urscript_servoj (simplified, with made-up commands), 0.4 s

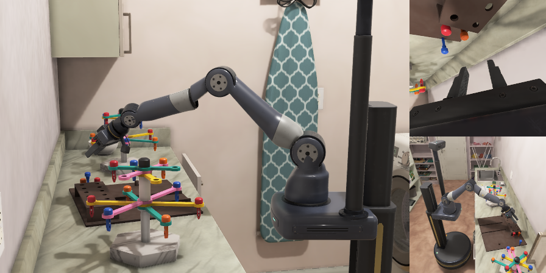R joints 11 58 49 -20 26 27, 810 -181 181, 70 -29 -66, 40 92 1, 38. Torso joints 594. Base. Camera 400 1821 633, 0 -98 -19, -100 0 0
servoj([0.1938, 1.0073, 0.8545, -0.3453, 0.4594, 0.4634])
rq_move(167)
set_torso([0.594])
set_base([0.000, 0.000, 0.0000])

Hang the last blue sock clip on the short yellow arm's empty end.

servoj([0.3251, 1.2141, 0.5840, -0.0746, 0.4604, 0.1139])
set_base([0.000, 0.000, -0.0001])
